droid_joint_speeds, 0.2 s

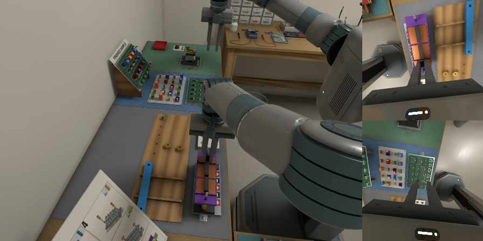R joints 105 54 -87 108 -77 101 -39, 557 -317 235, 1 1 -100, -100 -7 -1, 28. L joints 114 43 -119 120 -81 71 -15, 519 219 94, 0 0 -100, 100 7 0, 12. Torso joints 654. Base. Camera 539 695 669, 11 -74 -67, -98 -17 3

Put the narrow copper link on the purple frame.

[0.00, 0.00, 0.00, 0.00, 0.00, 0.00, 0.00, 0.78, -0.06, -0.02, -0.01, -0.01, -0.06, -0.04, 0.03, 1.00, 0.000, 0.000, 0.000, 0.00]
